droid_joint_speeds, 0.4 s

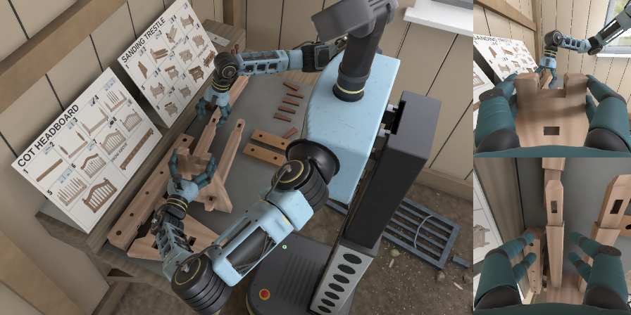R joints 34 38 -45 101 -127 82 35, 492 -149 141, 18 23 -96, -97 -11 -21, 51, tips 18 -34 131, 19 34 131, -19 34 131, -19 -34 131. L joints 56 67 -98 102 15 52 129, 407 112 253, 16 -99 5, -99 -16 0, 93, tips 18 53 132, 19 -56 133, -19 -61 132, -19 58 132. Torso joints 813. Base. Camera -4 702 1201, 26 -55 -80, -91 -42 0

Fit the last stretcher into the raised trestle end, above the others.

[-0.14, 0.41, 0.24, -0.23, 0.34, -0.22, -0.43, 0.54, 0.000, 0.000, 0.000, 0.000, 0.000, 0.000, 0.000, 0.000, 0.000, 0.000, 0.000, 0.000, 0.00, 0.00, 0.00, 0.00, 0.00, 0.00, 0.00, 0.30, 0.000, 0.000, 0.000, 0.000, 0.000, 0.000, 0.000, 0.000, 0.000, 0.000, 0.000, 0.000, 0.000, 0.000, 0.000, 0.000]
